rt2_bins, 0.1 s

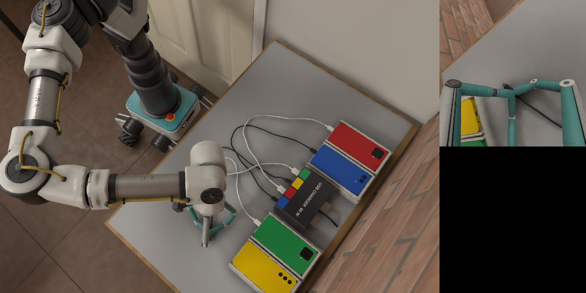R 590 -435 -8, 19 -43 -88, -36 81 -47, 0, tips 0 -2 164, 8 2 166, -8 2 167. Camera 718 -477 955, -24 28 -93, 85 52 -6

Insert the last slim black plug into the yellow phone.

0 129 128 132 128 128 128 255 128 128 128 128 128 128 128 128 128
